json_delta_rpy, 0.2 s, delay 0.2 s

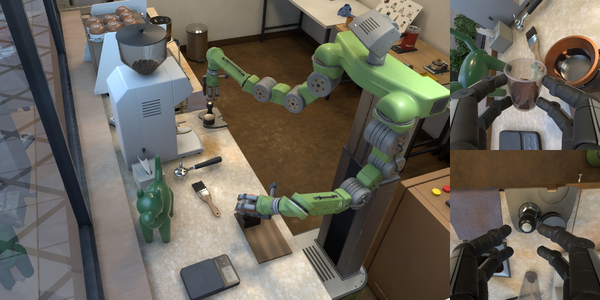R 405 -708 143, 8 -11 -99, 4 99 -11, 36, tips 18 -26 146, 18 26 147, -18 26 147, -18 -26 147. L 559 81 163, 47 -69 -55, -69 9 -71, 44, tips 18 29 146, 18 -30 146, -18 -25 146, -18 24 146. Base. Camera 1034 973 1321, -30 -69 -66, -93 38 2

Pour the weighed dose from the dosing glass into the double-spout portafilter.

{"right": {"grip": 0.29}, "left": {"position": {"x": -5.0, "y": -3.6, "z": 4.8}, "rotation": {"roll": 7.4, "pitch": -9.1, "yaw": -0.5}, "grip": 0.23}}
